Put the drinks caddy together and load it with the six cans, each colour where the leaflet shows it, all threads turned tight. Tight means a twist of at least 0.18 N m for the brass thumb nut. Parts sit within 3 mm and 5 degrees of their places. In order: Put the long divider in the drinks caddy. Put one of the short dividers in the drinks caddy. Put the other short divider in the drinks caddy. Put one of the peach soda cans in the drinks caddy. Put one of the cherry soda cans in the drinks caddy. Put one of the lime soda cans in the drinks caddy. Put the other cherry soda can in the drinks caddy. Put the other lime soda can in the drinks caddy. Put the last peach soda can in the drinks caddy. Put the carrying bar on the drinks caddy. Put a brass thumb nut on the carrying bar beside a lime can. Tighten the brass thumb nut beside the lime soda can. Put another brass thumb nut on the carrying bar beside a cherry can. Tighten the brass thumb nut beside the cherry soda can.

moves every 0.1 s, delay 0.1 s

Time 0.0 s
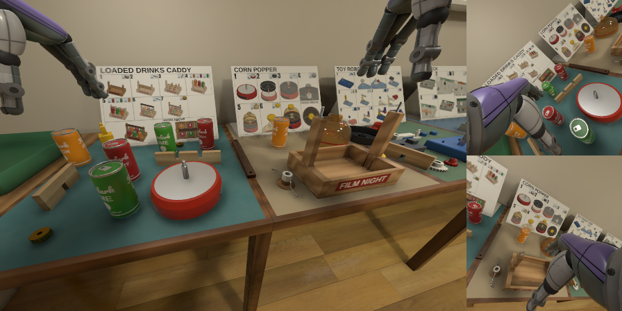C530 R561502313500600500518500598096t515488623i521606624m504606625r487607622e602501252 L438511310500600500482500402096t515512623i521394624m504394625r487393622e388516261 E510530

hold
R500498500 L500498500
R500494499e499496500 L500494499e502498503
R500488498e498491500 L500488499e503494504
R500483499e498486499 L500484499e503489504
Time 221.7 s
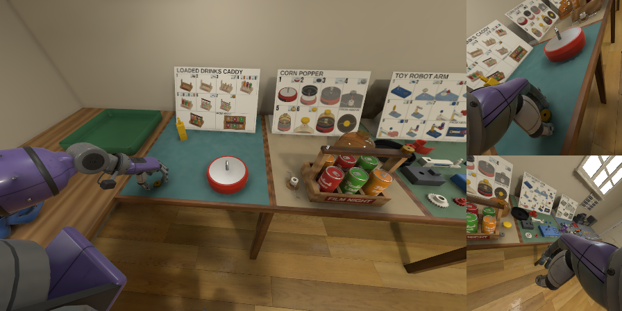C544 R628553245500600500576500566022t515528625i523565625m506565625r490540566e610532158 L434616331500600500432500427032t515477624i524430626m507430626r490460566e382545254 E529544

Lt500496500i500506500m500506500
Li500506500m500506500
Lt500496500i500506499m500506499
Lt500496500i500506499m500506499
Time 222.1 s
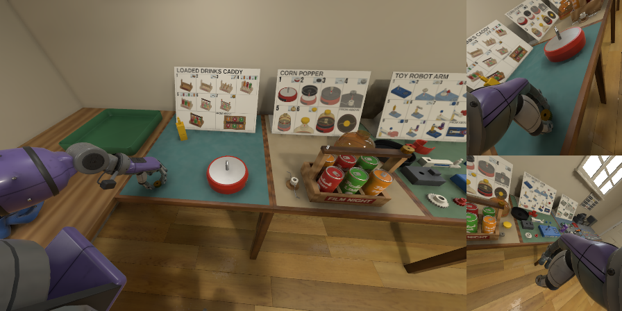C544 R628553245500600500576500566022t515528625i523565625m506565625r490540566e610532158 L434616331500600500432500427021t515473624i524437626m507437626r490460566e382545254 E529544

Lt500501500i500503500m500501500
Lt500495499i500501500m499502499
Lt501490497i499502499m499503498r500500498
Lt501487496i499504498m499505497r500500497
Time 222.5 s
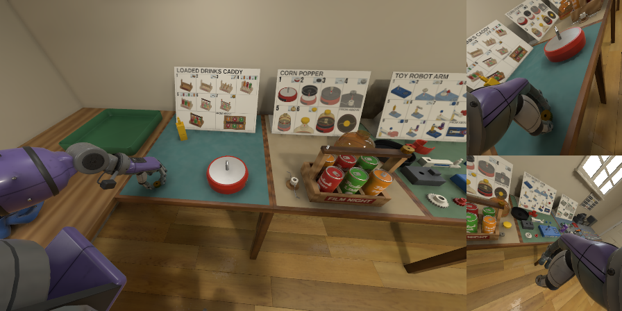C544 R628553245500600500576500566022t515528625i523565625m506565625r490540566e610532158 L434616331500600500432500427019t515473624i524439626m506439625r490460566e382545254 E529544

L500499500t501489497i499505498m500505498
L500489500t501490498i499507498m500506498r500500497
L500479500r500500497
L500477500
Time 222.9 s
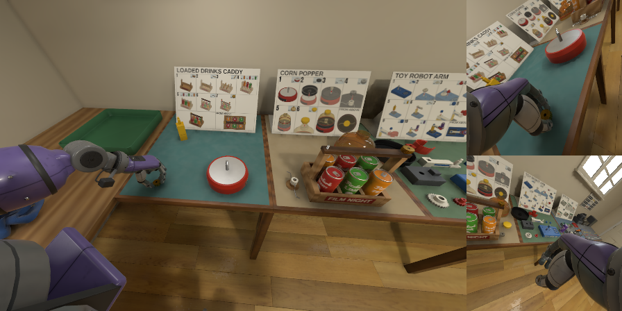C544 R628553244500600500576500566022t515528625i523565625m506565625r490540566e610532158 L434613331500600500432500426018t515472624i524439625m506439625r490460562e382545253 E529544

L500480500t501489497r500499497e500501496
L500488500
hold
Lr500499498
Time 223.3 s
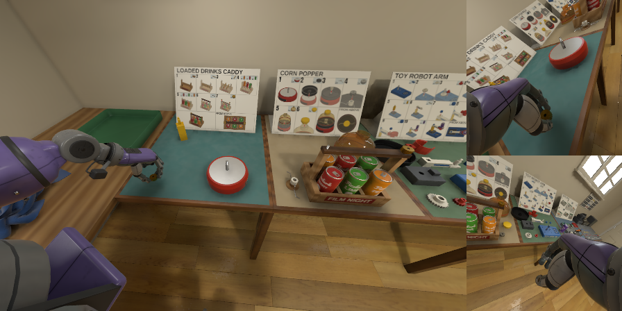C544 R628553245500600500576500566022t515528625i523565625m506565625r490540566e610532158 L434606331500600500432500427018t515472624i524439625m506439625r490459559e382545251 E529544

hold
Rt500503500i500498500m500497500 L500498500
Rt500506500i500495500m500495500 L501486500500498500500r500499499
R500498500m500495500 L502472500500497500500
R499486501502498498500t500505500i500495500m500495500 L505460500499495500500e499498498
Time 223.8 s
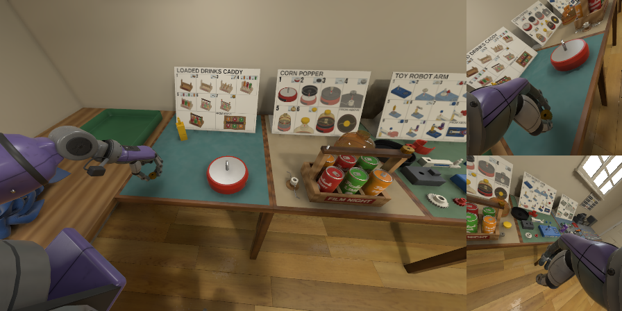C544 R628553245500600500576500566015t515532625i523562625m506562625r490540566e610532158 L434602331500600500434500425018t515472624i524439625m506439625r490457556e381545251 E529544

R498473504503495496500t500505500i500495500m500495500 L509451501499494500500e499498502
R495462513505492495500t500505500i500495500m500495500 L516447501500494500500e500496510
R491458523506491495500t500505500i500495500m500495500 L523450501500494500500e501493519
R487462534507490494500t500505500i500495500m500495500 L531455501499494500500e503490529
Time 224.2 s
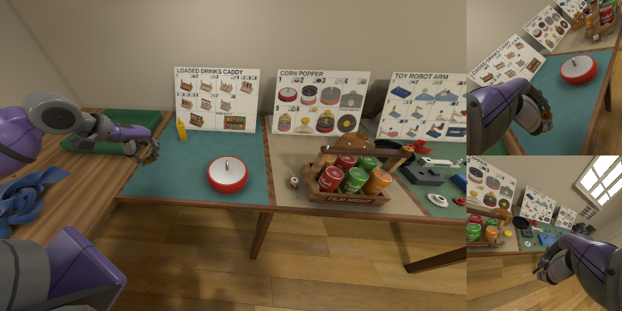C544 R627541249505600506570492571003t515538625i524556625m506556625r490540566e611530160 L439582331500600500440500420017t515472624i524439625m506439625r490457556e381543252 E529544

R484471542507490494500t500502500i500497500m500499500 L539461501499494500500e505487537
R483481547507490494500t500506498i499497499m500497499 L546470501500493500500
R482487550508490494500t500510496i499495498m499495497r500500497 L551478500500493500500
R482493550508490495500t501512496i499494498m499494497e508490531 L553487500500494500500
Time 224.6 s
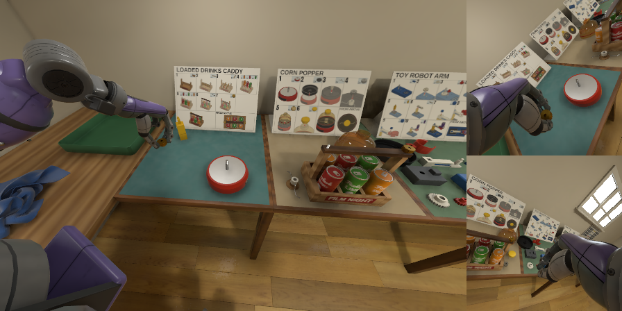C544 R620529267513598516557479579000t515542624i523552625m506552625r490540566e616520172 L457566331500600499448499415017t515472624i524439625m506439625r490457556e384537267 E529544

R481498551509491495500t500503499i500498499m500498499r500500497e507493532 L555494500500494499500
R481501552509490495500r500500497 L557498500500494499500
R481502552509490495500 L557499500500493499500t500489497
R482504551509490496500r500501498 L556500500500493500500e545475549
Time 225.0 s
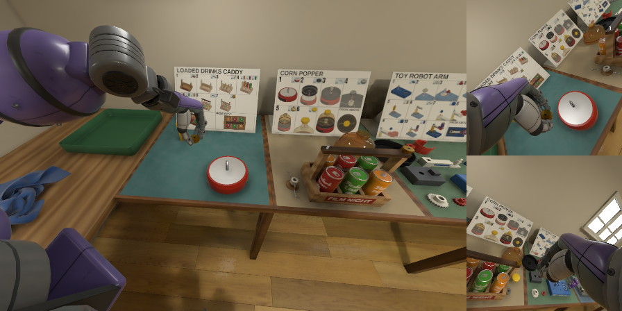C544 R612528289516594530543466583000t515543624i524552625m506551625r490540561e619517186 L480564332500600499456499410017t515472624i524439625m506439625r490457556e394528289 E529544

R482507551510490497500 L557500500500493500500
R483513550510490497500r500501500 L557499501500493500500
R484520548510490497500 L557500500500494499500
R486529543510490497500 L556500500500494499500e561484527
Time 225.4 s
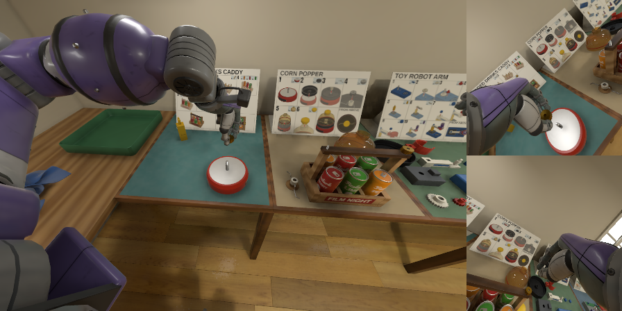C544 R605532311516589544529454584000t515543624i524552625m506551625r490541560e619517200 L504564332500600499465499406017t514472624i524440625m506439625r490457556e416518309 E529544

R488537537510490497500 L556500500500494499500
R491546528510490498500 L556499500501494500500
R494550521510490498500 L555500499500494500500
R497544512508492499500 L546500499500495499500
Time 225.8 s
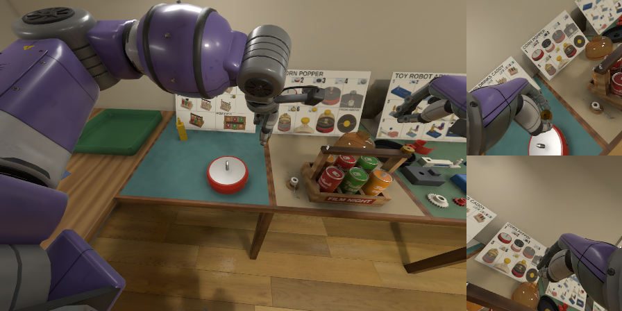C544 R599548326511581557516442580000t515543624i524552625m506551625r490541560e620525209 L528564332500600499474499403017t514472624i524440625m506439625r490457556e443513318 E529544

R498536505506494499500 L535500500501496499500e539496501
R497529502505495499500e497537496 L529499500501496499500e533496498
R499528501505495499500e493551494 L532499500500496499500e535497497
R502528501e490552494 L543500500500496500500
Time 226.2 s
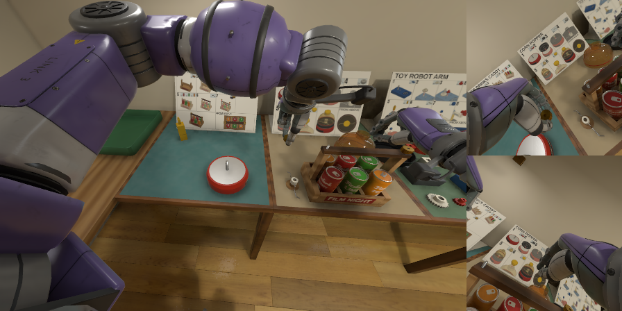C544 R598562329507576565507435576000t515543624i524552625m506551625r490541560e619539209 L543564332501600499481499402017t514472624i524440625m506439625r490457556e461512320 E529544

R503525500502499500500e490542495 L552500500500495500500
R501518500e492528497 L554500500500494500500
R500511499e494517498 L548501500501494499500
R499508499e495512498 L535504500501496499500
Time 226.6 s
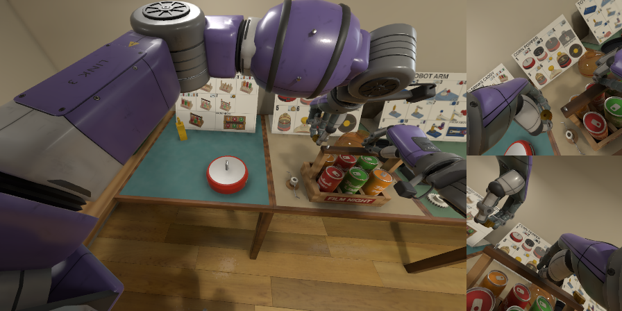C544 R598571329506574567506433574000t515543624i524552625m506551625r490541560e615556207 L564564332500600498488498401017t514472624i524440625m506439625r490457556e482512316 E529544

R500508498t501505498i499497499m500497499e497509497 L520507500
R500507499t501508497i498495498m499495497r500501499
Ri498494498m499494497r500501498
Rr500501497 L500499501
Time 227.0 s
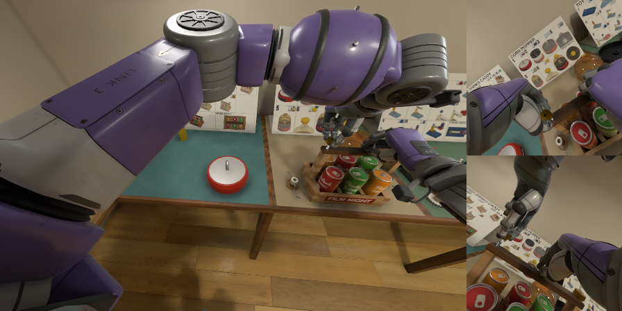C544 R598572329506574567506432573000t515547622i524554625m506553625r490542560e614560207 L572566332501600498491498400017t514472624i524440625m506439625r490457556e493514312 E529544

Ri499494498
R500505501r500501498 L501500501500499500500
R500508501m499495498r500501498
R500509500
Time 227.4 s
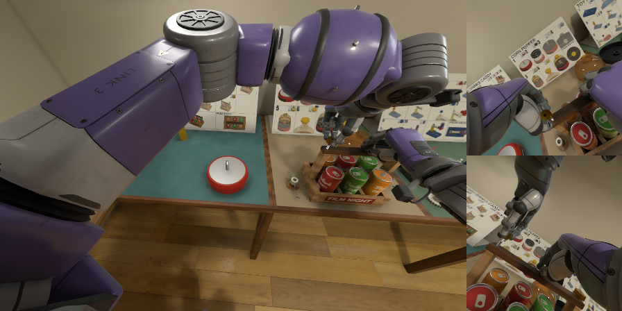C544 R598572329506574567506432573000t515547622i524554626m506552625r490543557e614560207 L572566332501600499492499400017t514472624i524440625m506439625r490457556e493514312 E529544

Rt501504498
Ri499494498 L500501501
Rt500501499m500496498
Rt500498501i499496499m501497499r500499501
R500507502r500499502e497506501
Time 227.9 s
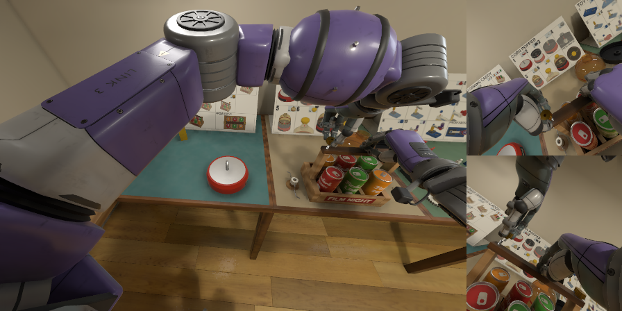C544 R598573329506574568506432573000t515549621i525554626m505552625r490543556e614561206 L572566332501600499492499400017t514472624i524440625m506439625r490457556e494514312 E529544

R500509502t500499501r500499503e496508502 L500501501
R500510502i498495498m500496498 L500503501
R500511502t500499501 L500505501
R500511502m500495498 L501506501
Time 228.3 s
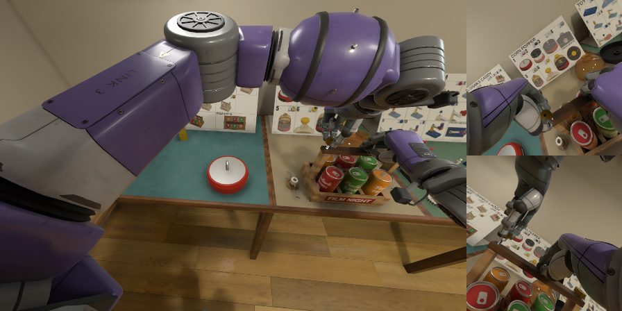C544 R599573329506573568505432573000t516550621i525554626m506554626r490542559e613562206 L572567332501600499492499400017t514472624i524440625m506439625r490457556e494514312 E529544

R500512502 L501506501
L501506501
L501507501
R500513502 L501500501
